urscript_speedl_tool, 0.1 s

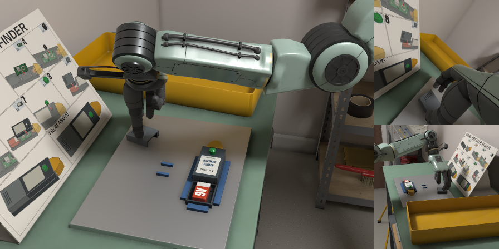R -102 537 803, -1 100 0, 7 0 100, 61, tips 19 16 148, 31 96 150, 8 96 150, -13 48 79. Camera 600, 0 56 83, 100 0 0

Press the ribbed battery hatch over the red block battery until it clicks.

speedl(in_tool([0.001, -0.001, 0.006, -0.02, 0.00, 1.12]), a=5)
rq_move(120)
set_thumb([0.000, 0.000, 0.000])
set_index([0.000, 0.000, 0.000])
set_middle([0.000, 0.000, 0.000])
set_ring([0.000, 0.000, 0.000])
